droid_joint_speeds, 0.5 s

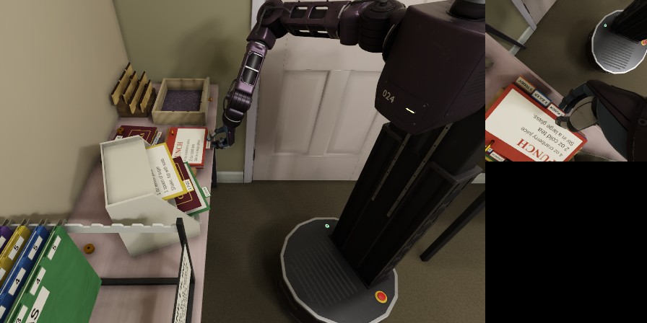R joints 72 69 -119 101 43 -42 -95, 430 -391 810, 76 -34 -55, -51 23 -83, 13, tips 13 27 105, 20 52 105, 6 52 105, -8 34 55, -18 33 49. Torso joints 721. Base. Camera 662 337 1466, -31 -64 -70, -91 41 3

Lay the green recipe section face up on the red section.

[0.00, 0.00, 0.00, 0.01, -0.01, 0.00, 0.01, 0.84, 0.000, 0.000, 0.000, 0.000, 0.000, 0.000, 0.000, 0.000, 0.000, 0.000, 0.000, 0.000, 0.000, 0.000, 0.000, 0.000, 0.000, 0.000, 0.000]
